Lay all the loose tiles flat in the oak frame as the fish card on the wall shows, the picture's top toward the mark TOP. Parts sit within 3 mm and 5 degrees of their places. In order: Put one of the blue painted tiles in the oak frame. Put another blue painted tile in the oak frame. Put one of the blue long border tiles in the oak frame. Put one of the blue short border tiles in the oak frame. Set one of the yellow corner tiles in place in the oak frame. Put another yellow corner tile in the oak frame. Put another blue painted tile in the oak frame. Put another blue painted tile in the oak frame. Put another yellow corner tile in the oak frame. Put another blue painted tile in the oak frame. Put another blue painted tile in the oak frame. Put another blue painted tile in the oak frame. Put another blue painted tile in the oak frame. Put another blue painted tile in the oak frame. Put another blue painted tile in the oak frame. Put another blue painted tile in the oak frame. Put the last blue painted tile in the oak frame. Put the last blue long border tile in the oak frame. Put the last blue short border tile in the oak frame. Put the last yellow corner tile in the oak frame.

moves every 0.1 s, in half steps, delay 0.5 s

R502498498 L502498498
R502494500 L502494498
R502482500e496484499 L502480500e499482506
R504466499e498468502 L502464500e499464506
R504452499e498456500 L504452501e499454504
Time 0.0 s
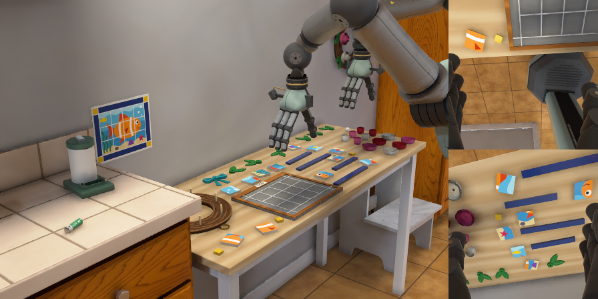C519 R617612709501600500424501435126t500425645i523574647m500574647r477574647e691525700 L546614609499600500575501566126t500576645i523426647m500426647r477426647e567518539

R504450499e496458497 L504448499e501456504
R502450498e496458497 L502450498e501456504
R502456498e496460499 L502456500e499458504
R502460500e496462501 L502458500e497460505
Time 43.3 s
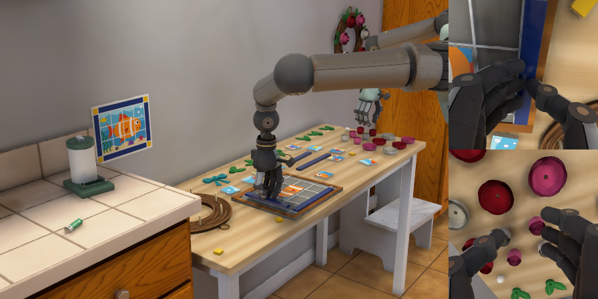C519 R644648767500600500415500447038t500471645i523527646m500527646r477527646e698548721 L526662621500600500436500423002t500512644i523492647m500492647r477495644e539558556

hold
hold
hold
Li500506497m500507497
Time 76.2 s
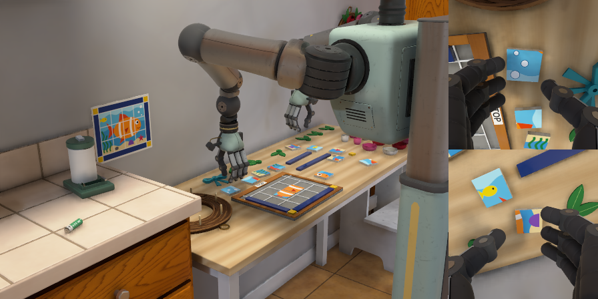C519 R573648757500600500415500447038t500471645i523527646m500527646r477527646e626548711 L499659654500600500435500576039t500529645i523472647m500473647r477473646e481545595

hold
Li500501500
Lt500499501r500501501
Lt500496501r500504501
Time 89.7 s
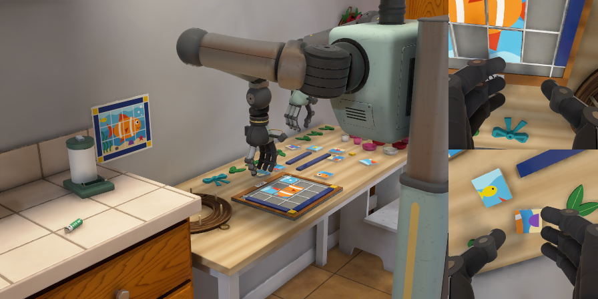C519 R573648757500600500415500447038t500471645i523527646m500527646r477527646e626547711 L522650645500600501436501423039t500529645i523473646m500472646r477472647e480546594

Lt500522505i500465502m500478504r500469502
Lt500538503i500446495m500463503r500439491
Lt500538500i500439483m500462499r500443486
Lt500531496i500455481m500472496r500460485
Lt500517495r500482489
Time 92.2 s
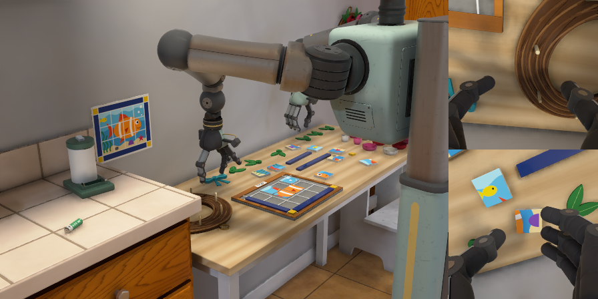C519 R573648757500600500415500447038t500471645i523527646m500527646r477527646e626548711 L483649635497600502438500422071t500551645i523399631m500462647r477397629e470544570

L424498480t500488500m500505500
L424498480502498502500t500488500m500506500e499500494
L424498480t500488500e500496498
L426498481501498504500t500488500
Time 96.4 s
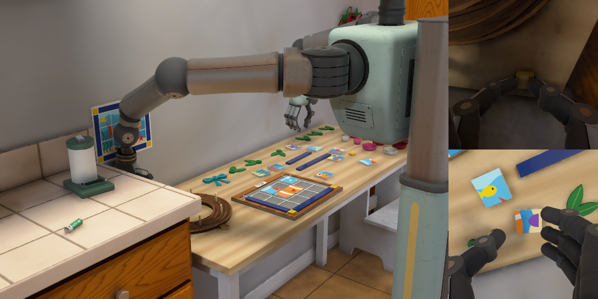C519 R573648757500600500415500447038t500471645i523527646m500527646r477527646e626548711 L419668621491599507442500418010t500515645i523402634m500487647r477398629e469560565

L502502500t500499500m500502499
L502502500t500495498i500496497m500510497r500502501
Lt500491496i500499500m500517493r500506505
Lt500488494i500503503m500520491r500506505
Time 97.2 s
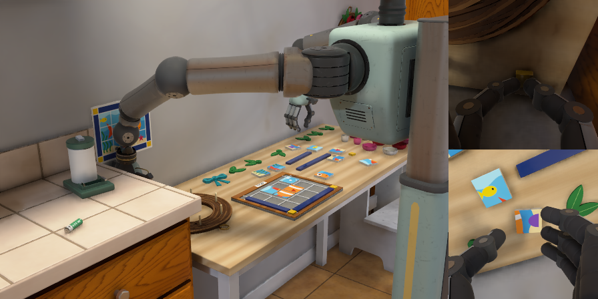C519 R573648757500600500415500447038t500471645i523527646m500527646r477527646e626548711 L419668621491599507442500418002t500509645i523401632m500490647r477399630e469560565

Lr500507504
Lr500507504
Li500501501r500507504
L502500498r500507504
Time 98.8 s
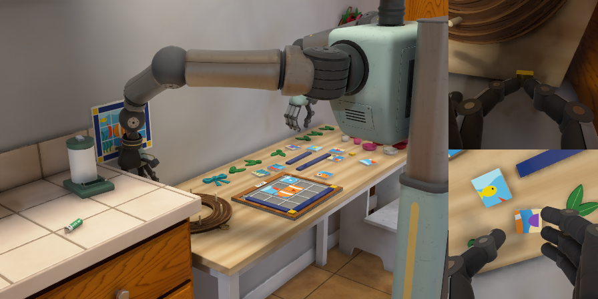C519 R573648757500600500415500447038t500471645i523527646m500527646r477527646e626548711 L426656622491599507441500419002t500510645i523411640m500490647r477422645e468553560

L637500520e504494540
L635498520500504500500
L633500520500504500500
L631506519500506498500
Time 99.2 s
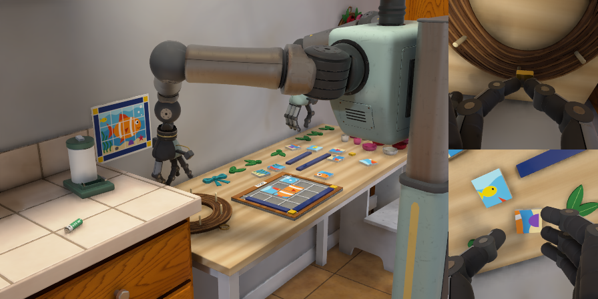C519 R573648757500600500415500447038t500471645i523527646m500527646r477527646e626548711 L452653627490599507439500421002t500510645i523411640m500490647r477422645e468549555

L625516518e518512579
L597528514498502498500
L572536509498502500500
L544534503500502500500
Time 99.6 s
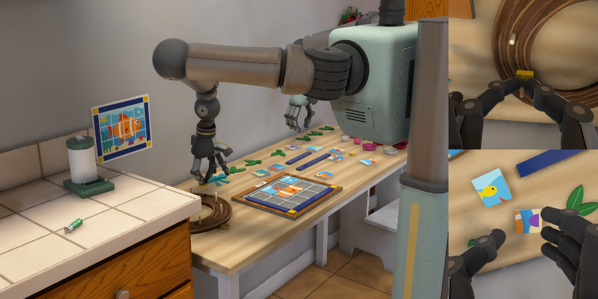C519 R573648757500600500415500447038t500471645i523527646m500527646r477527646e626548711 L481653632490599507436499423002t500510645i523411640m500490647r477422645e468549562

L518524500
L504512499
hold
hold
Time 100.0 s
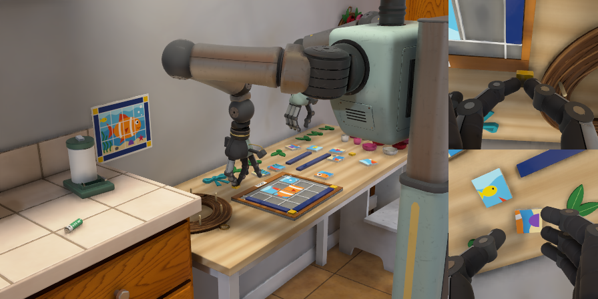C519 R573648757500600500415500447038t500471645i523527646m500527646r477527646e626548711 L505657636491599507434499425002t500510645i523411640m500490647r477422645e472551577

hold
hold
hold
L498498500
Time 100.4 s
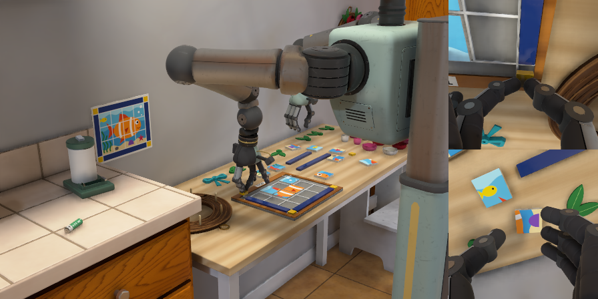C519 R573648757500600500415500447038t500471645i523527646m500527646r477527646e626548711 L509662636491599507434499425002t500510645i523411640m500490647r477422645e474555583

hold
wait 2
L499506496
L499512496
L499514496500502500500
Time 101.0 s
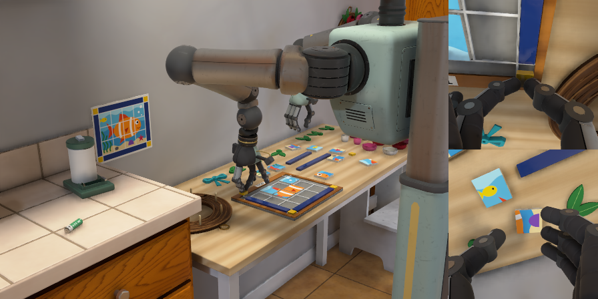C519 R573648757500600500415500447038t500471645i523527646m500527646r477527646e626548711 L509662637491599507434500425002t500510645i523411640m500490647r477422645e473555582

L500514498
L500512498
L500510498
hold
hold
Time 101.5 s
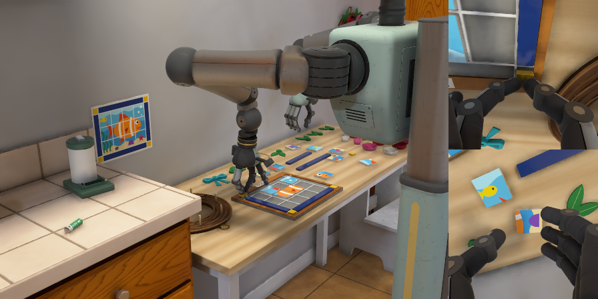C519 R573648757500600500415500447038t500471645i523527646m500527646r477527646e626548711 L509664636491599507434499425002t500510645i523411640m500490647r477422645e473556582

hold
R494498501 Lt500491495i500499499m500515492r500498499
R485498505 L498502498t500506499i500494495m500499498r500488494
R473500511 Lt500519500i500490492m500479500r500486492
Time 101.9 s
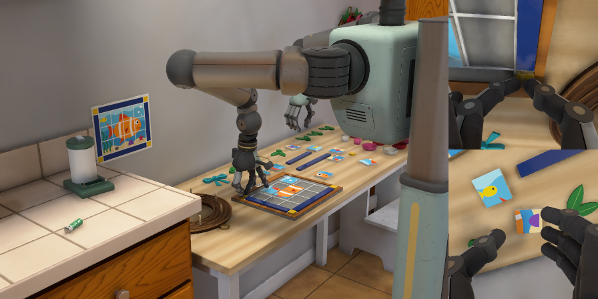C519 R573648757500600500415500447038t500471645i523527646m500527646r477527646e626548711 L509666636491599507433499426002t500510645i523411640m500490647r477422645e474558582

R467502513 L498498498t500526501i500487490m500472501r500479486
R471504512 L501486496t500528501i500490492m500470501
R480502506 L501472496t500520500m500484500r500489491
R494500501 L498458491t500511500m500494500e496472489
R500498498 L493446484500500498500t500504500i500498498e491462474
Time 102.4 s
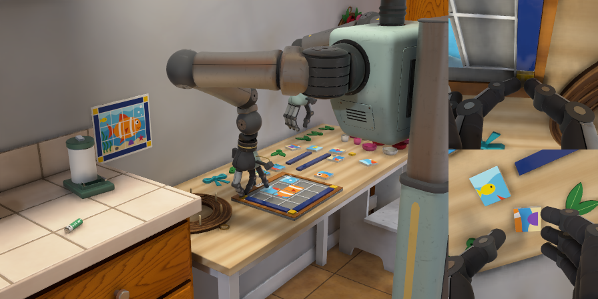C519 R572648758499600500415500447038t500471645i523527646m500527646r477527646e624548711 L509666636491599507433499426002t500510645i523411640m500490646r477421645e473558582

L479442463498500498500m500501500
L463446441
L447458420496500497500
L438474403495500495500
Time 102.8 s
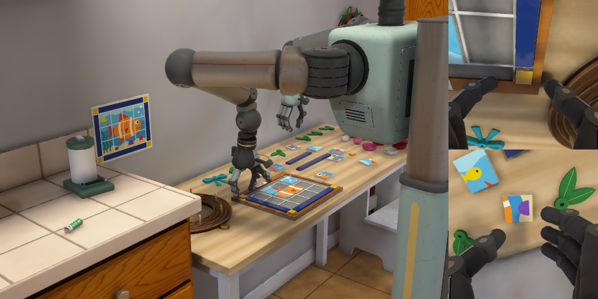C519 R565650761500600500415500447038t500471645i523527646m500527646r477527646e614552708 L508664636491599507433499426056t500536645i523399630m500462647r477400631e473557582

L435488399497500495500e490496369
L435496399497500495500
L435500401495500495500
L436500403495500495500
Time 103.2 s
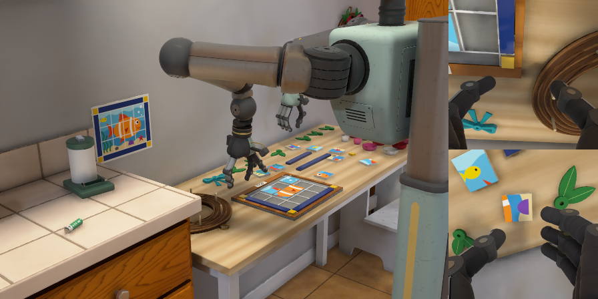C519 R565650761500600500415500447038t500471645i523527646m500527646r477527646e614552708 L504652629492599507433500426060t500540645i523399631m500462647r477398629e470549571

L441498410496500497500
L450500424496500497500
L466500446
L480498467
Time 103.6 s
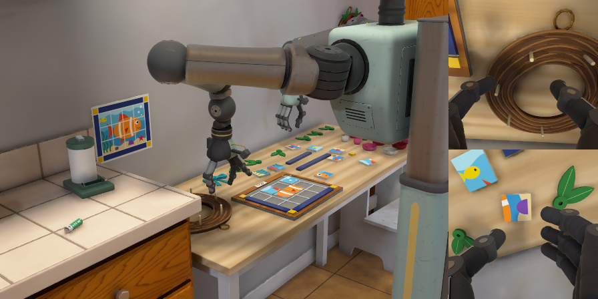C519 R565649761500600500415500447038t500471645i523527646m500527646r477527646e614552708 L491648610496600505433500426060t500539645i523399631m500462647r477398629e468548541

L491498486
hold
hold
hold
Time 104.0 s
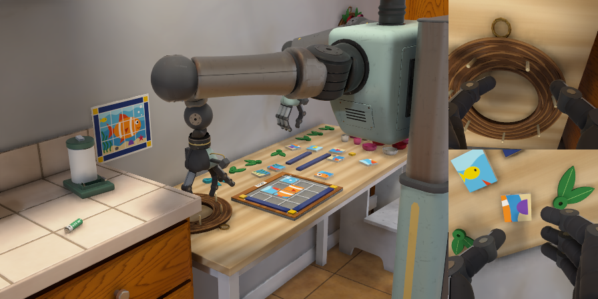C519 R565649761500600500415500447038t500471645i523527646m500527646r477527646e613552708 L478649589500600502433501426060t500539645i523399631m500462647r477398629e473552518

hold
hold
L504498501
hold
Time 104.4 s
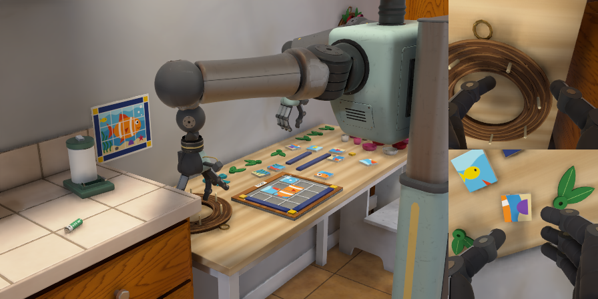C519 R565650761500600500415500447038t500471645i523527646m500527646r477527646e613552708 L474649583500600501433501426060t500539645i523399631m500462647r477398629e475554513

hold
hold
R506514499
R508532500
R510546500500502498500e483546494
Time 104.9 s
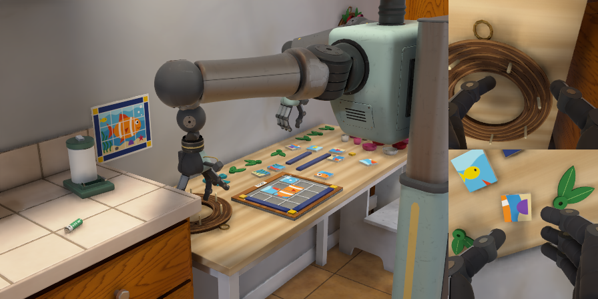C519 R565650761500600500415500447038t500471645i523527646m500527646r477527646e613552708 L474649583500600501433501426060t500539645i523399631m500462647r477398629e475554513

R512552502e484550490
R510554500 L502498498
R508546500
R505534497
R505524497
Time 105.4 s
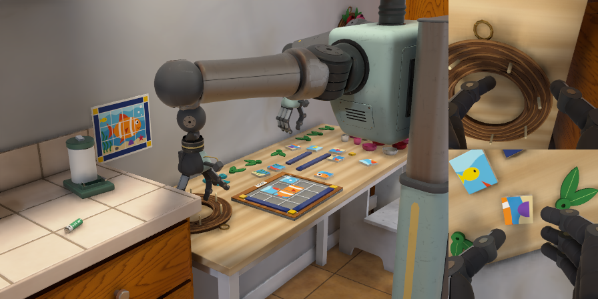C519 R566652761500600500415500447038t500471645i523527646m500527646r477527646e613554708 L474649583500600501433501426060t500539645i523399631m500462647r477398629e475554514

R502510498
hold
hold
hold
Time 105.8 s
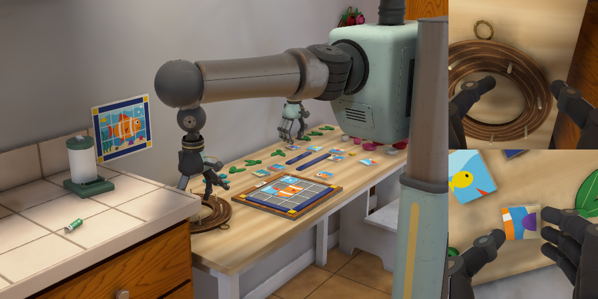C519 R567664762501600500415501448038t500471645i523527646m500527646r477527646e611563707 L474649583500600501433501426060t500539645i523399631m500462647r477398629e475554513

hold
Rt500501500i500499500m500499500r500499500
Rt500505500i500495500m500495500r500495500
R502500498
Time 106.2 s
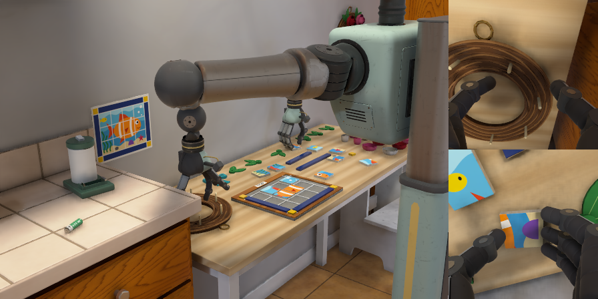C519 R567667762501600500415501448038t500471645i523527646m500527646r477527646e610565706 L474649583500600501433501426060t500539645i523399631m500462647r477398629e475554513

Ri500495500m500495500r500495500
Rt500505500i500495500m500495500r500495500
Rt500505500i500495500m500495500r500495500
Ri500495500m500495500r500495500
Rt500505500i500495500m500495500r500495500
Rt500505500i500495500m500495500r500495500
Ri500495500m500495500r500495500
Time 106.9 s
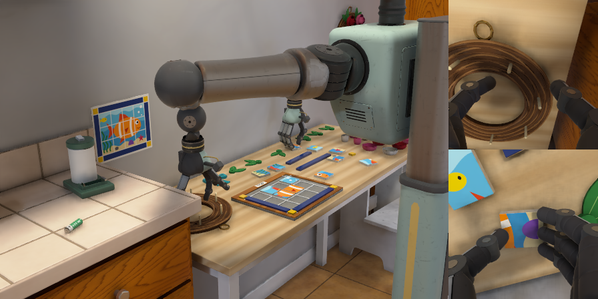C519 R567668762501600500415501448030t500475645i523523646m500523646r477523646e610565706 L474649583500600501433501426060t500539645i523399631m500462647r477398629e475554513

Rt500504500i500495500m500495500r500495500
Rt500504500i500495500m500495500r500495500
Rt500504500i500495500m500495500r500495500
Rt500505500i500495500m500495500r500495500
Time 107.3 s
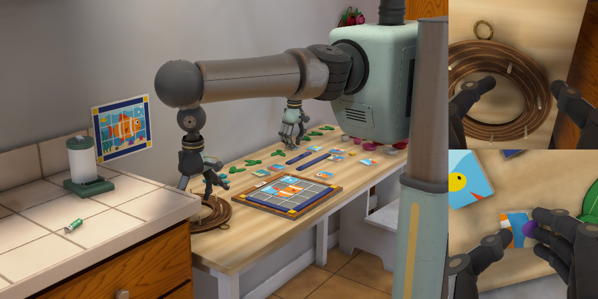C519 R567668762501600500415501448020t500480645i523518646m500518646r477518646e610565706 L474649583500600501433501426060t500539645i523399631m500462647r477398629e475554513

Ri500495500m500495500r500495500
Rt500505500i500495500m500495500r500495500
Rt500505500r500496500
hold
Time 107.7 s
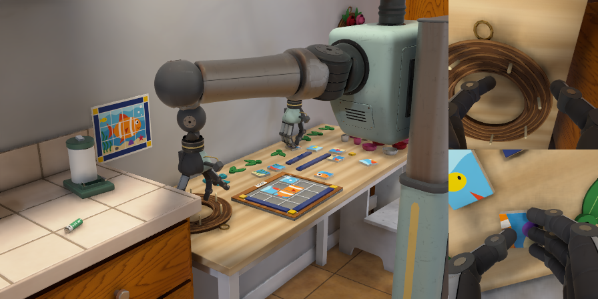C519 R567668762501600500415501448011t500484645i523513647m500513647r477513647e610565706 L474649583500600501433501426060t500539645i523399631m500462647r477398629e475554513

Rt500501500r500499500
Rt500504498i500497499m500496499r500497499
Ri500498499r500498499
Rt500507497i500496499m500494498r500496499
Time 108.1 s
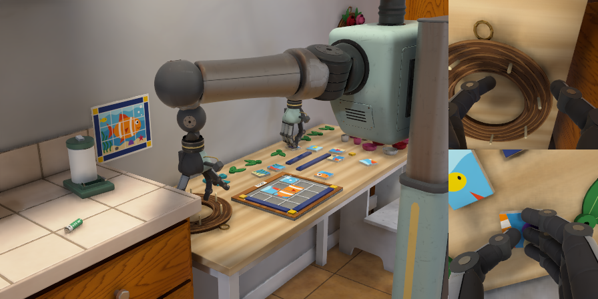C519 R567668762501600500415501448000t500489645i523507647m500507647r477507647e610565706 L474649583500600501433501426060t500539645i523399631m500462647r477398629e475554513

Rt500503499i500499500m500496499r500499500
hold
hold
Rm500496498
hold
R505498497
R505498495
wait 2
R502498498
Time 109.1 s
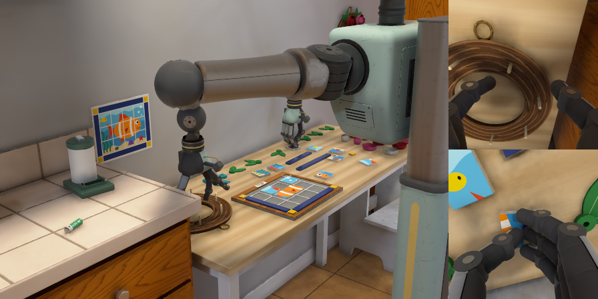C519 R567668762501600500415501448000t500492645i523502646m500506648r477502646e610565706 L474649583500600501433501426060t500539645i523399631m500462647r477398629e475554513

Rm500497499
Rt500500499i500503500m500499499r500503500
Rt500492500i500512501m500509500r500512501
R503496496t500482500i500515500m500517500r500519501
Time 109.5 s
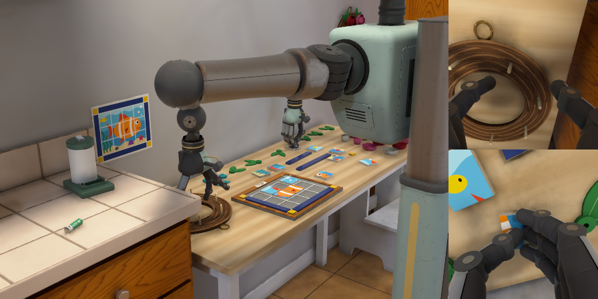C519 R568668761501600500415501448000t500492645i523502646m500506647r477502646e610565707 L474649583500600501433501426060t500539645i523399631m500462647r477398629e475554513

R502494498t500480500i500519500m500520499r500522500
R502484498i500517500r500517500
R502470498t500491500
R504450499m500504500
R505432497i500503500
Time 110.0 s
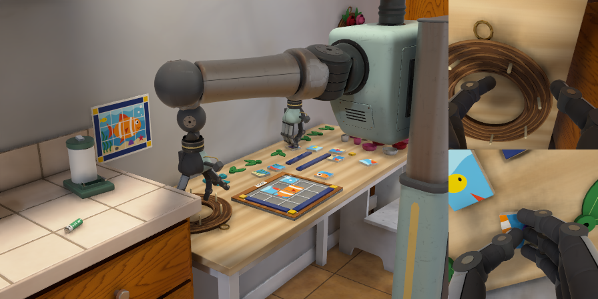C519 R567668762501600500415501448000t500490644i523505646m500507647r477504646e610565707 L474649583500600501433501426060t500539645i523399631m500462647r477398629e475554513

R505428497
R505440497
R504462499
R504482499 L502498500
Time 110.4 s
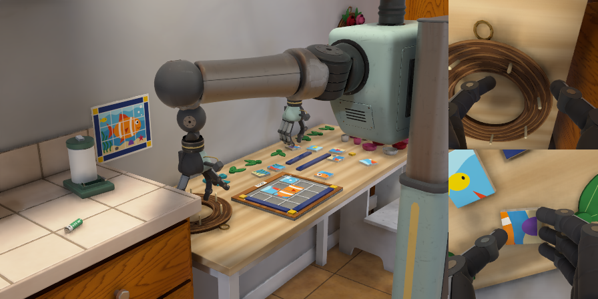C519 R567664762501600500415501448035t500472645i523524646m500526646r477525647e611563707 L474649583500600501433501426060t500539645i523399631m500462647r477398629e475554513

hold
hold
hold
R502516498500502500500
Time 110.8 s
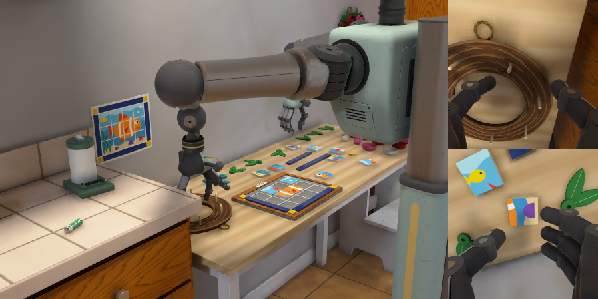C519 R568651761500600501415501448038t500471645i523527646m500527646r477527647e615554709 L474649583500600501433501426060t500539645i523399631m500462647r477398629e475554513

R502534498
R502550498
R500556500500500502500
R500558498
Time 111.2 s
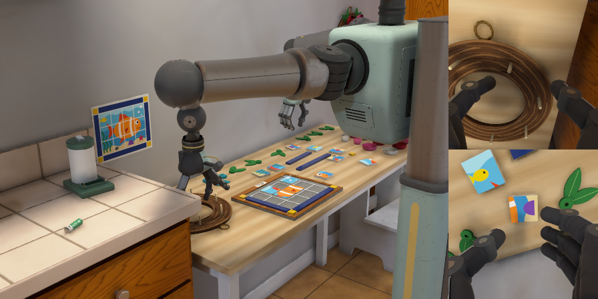C519 R568648762501600500415501448038t500471645i523527646m500527646r477527647e616553709 L474649583500600501433501426060t500539645i523399631m500462647r477398629e475554514

R502552498500502502500
R502538498
R500522498
R502510498
